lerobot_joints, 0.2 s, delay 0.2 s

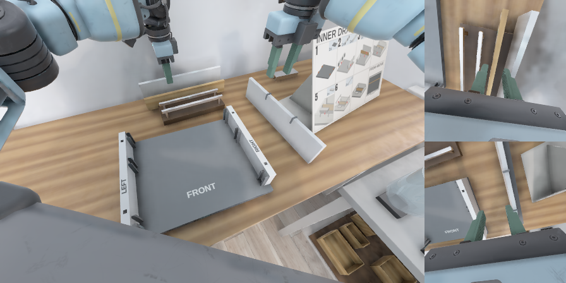R joints 131 5 -81 48 92 -105 12, 631 -63 213, 0 0 -100, 54 -84 0, 40. L joints 132 25 -107 49 -74 89 -35, 676 278 123, 0 0 -100, 84 54 0, 28. Torso joints 364. Base. Head 13 53. Camera 202 17 437, 59 13 -79, 22 -98 0
{"right_j1.pos": 131.1, "right_j2.pos": 4.8, "right_j3.pos": -80.8, "right_j4.pos": 48.3, "right_j5.pos": 91.6, "right_j6.pos": -104.8, "right_j7.pos": 11.9, "right_grip.pos": 36, "left_j1.pos": 132.1, "left_j2.pos": 24.9, "left_j3.pos": -106.7, "left_j4.pos": 48.9, "left_j5.pos": -74.3, "left_j6.pos": 88.7, "left_j7.pos": -34.9, "left_grip.pos": 26, "t1.pos": 363.7, "forward.pos": 0.0, "left.pos": 0.0, "turn_left.pos": 0.0, "pan.pos": 12.7, "tilt.pos": 52.6}

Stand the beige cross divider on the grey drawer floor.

{"right_j1.pos": 131.0, "right_j2.pos": 4.8, "right_j3.pos": -80.8, "right_j4.pos": 48.2, "right_j5.pos": 91.6, "right_j6.pos": -104.8, "right_j7.pos": 11.9, "right_grip.pos": 36, "left_j1.pos": 131.8, "left_j2.pos": 25.2, "left_j3.pos": -106.9, "left_j4.pos": 49.6, "left_j5.pos": -74.6, "left_j6.pos": 87.9, "left_j7.pos": -32.5, "left_grip.pos": 26, "t1.pos": 363.7, "forward.pos": 0.0, "left.pos": 0.0, "turn_left.pos": 0.0, "pan.pos": 12.6, "tilt.pos": 52.6}
